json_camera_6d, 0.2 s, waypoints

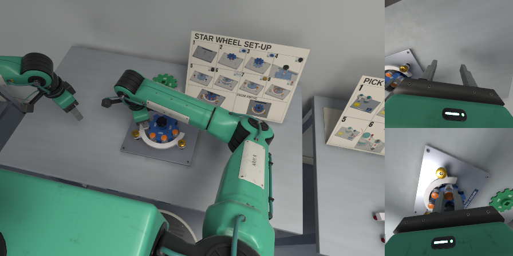R -177 -24 842, 1 47 88, -33 -83 45, 21. L -419 -58 798, -1 47 88, -77 -56 30, 60. Base. Camera 825, 1 -47 -88
{"right": {"position": [-0.177, -0.024, 0.842], "rotation": [-0.944, 0.294, -0.152, -0.331, -0.831, 0.447], "gripper": 0.021}, "left": {"position": [-0.419, -0.058, 0.798], "rotation": [-0.637, 0.677, -0.369, -0.771, -0.564, 0.296], "gripper": 0.060}, "base": [0.000, 0.000, 0.000]}

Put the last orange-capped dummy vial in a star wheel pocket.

{"right": {"position": [-0.176, -0.019, 0.848], "rotation": [-0.944, 0.294, -0.152, -0.331, -0.831, 0.446], "gripper": 0.001}, "left": {"position": [-0.419, -0.058, 0.798], "rotation": [-0.637, 0.677, -0.368, -0.771, -0.564, 0.296], "gripper": 0.060}, "base": [0.000, 0.000, 0.000]}
